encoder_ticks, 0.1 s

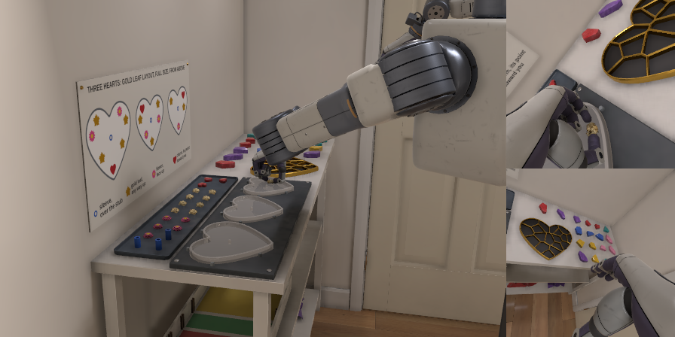R joints 9 118 -5 118 99 -47 30, 472 -409 295, 0 0 -100, 100 0 0, 96, tips 15 -12 123, 21 106 124, 4 106 125, -13 107 122, -28 104 102. L joints 64 -2 -79 59 26 -74 73, 657 -76 1, 0 0 -100, -99 -13 0, 10, tips 18 -29 107, 18 -64 108, 6 -44 71, -10 -41 63, -22 -40 57. Torso joints 684. Base. Camera -324 968 456, 68 -68 -27, -70 -71 0
2146,3390,1987,3385,3171,1508,2390,96,15,-12,123,21,106,124,4,106,125,-13,107,122,-28,104,102,2772,2022,1154,2721,2344,1211,2881,10,18,-29,107,18,-64,108,6,-44,71,-10,-41,63,-22,-40,57,684,0,0,2048

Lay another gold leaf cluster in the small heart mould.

2146,3390,1988,3384,3174,1506,2389,96,15,-12,123,21,106,124,4,106,125,-13,107,122,-28,104,102,2790,2028,1141,2732,2365,1205,2887,12,17,-26,106,17,-68,107,6,-44,73,-10,-41,65,-22,-40,58,682,0,0,2048
